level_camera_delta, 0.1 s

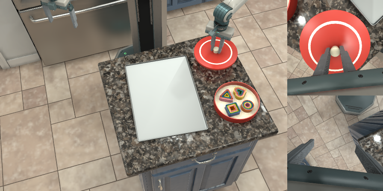R -478 1246 1243, 0 100 0, 94 0 -33, 128. L 296 1398 1155, 0 100 0, -88 0 48, 29. Base. Camera 1481, -5 84 53, 100 6 0

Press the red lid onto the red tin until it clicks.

R500500499 L514495444500500500491 B500500500
